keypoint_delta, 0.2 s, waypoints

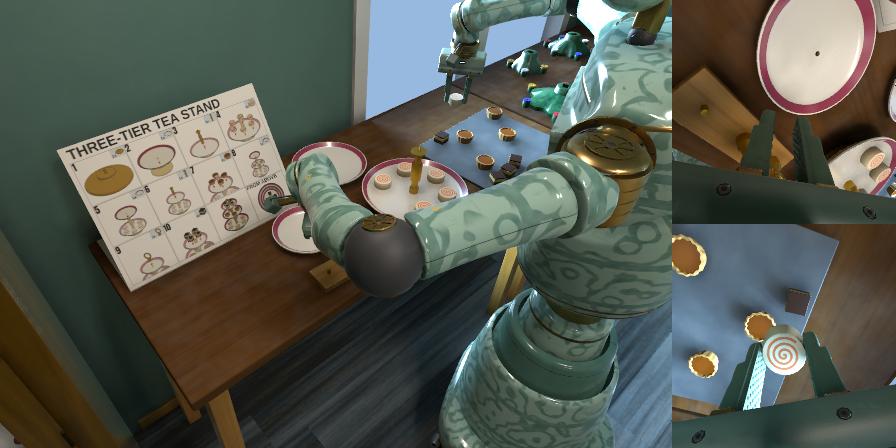R 318 608 1175, 1 100 0, -96 1 29, 35. L -24 667 724, 8 91 41, 15 -42 90, 18. Base. Camera 752, 0 67 74, 100 0 0

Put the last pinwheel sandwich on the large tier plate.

R459500461497501518501501482 L500500500 B500500500
